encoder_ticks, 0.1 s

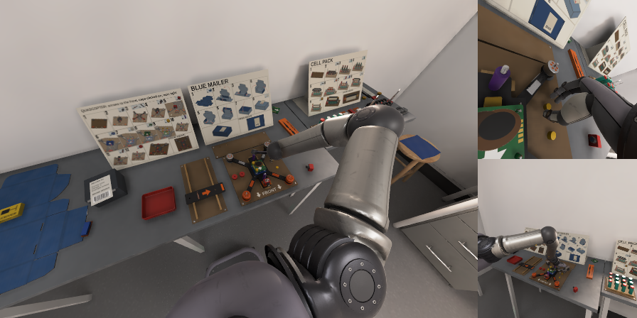R joints 117 53 17 105 43 48 -55, 476 -352 25, 0 0 -100, 70 -72 0, 23, tips 13 22 105, 20 57 106, 5 57 105, -9 34 55. Torso joints 813. Base. Head -22 55. Camera 118 -30 665, 53 -21 -82, -38 -93 0
3381,2654,2240,3240,2537,2590,1417,23,13,22,105,20,57,106,5,57,105,-9,34,55,813,0,0,2048,1797,2675

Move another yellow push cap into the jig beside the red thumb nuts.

3521,2686,2174,3306,2550,2558,1295,23,13,22,105,20,57,106,5,58,105,-8,34,54,813,0,0,2048,1797,2675
